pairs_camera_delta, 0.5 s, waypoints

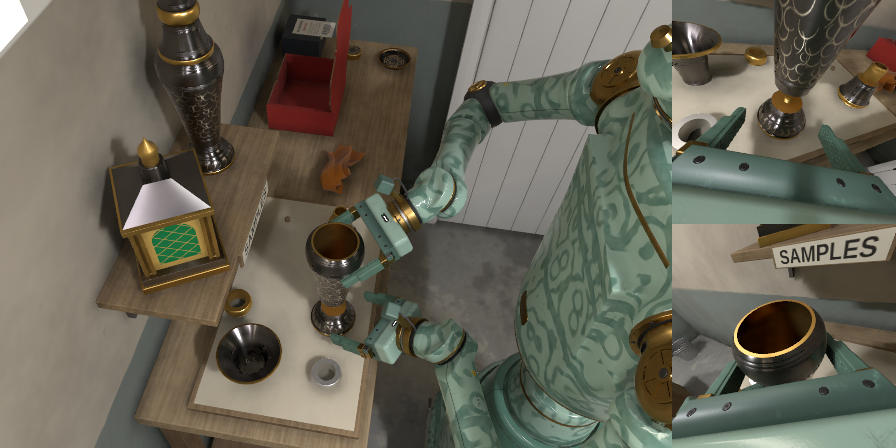R -1 57 977, -85 53 4, -42 -72 56, 96. L 35 178 1079, -73 -12 68, 58 -63 52, 102. Base. Camera 1816, 2 -62 -78

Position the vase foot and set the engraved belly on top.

R: position x=+2 y=+8 z=+4 rotation rx=-0.4 ry=-0.6 rz=-0.3 grip=-10 | L: position x=+5 y=+2 z=-1 rotation rx=+1.2 ry=-1.2 rz=+1.5 | base forward=+0 left=+0 turn_left=+0.0
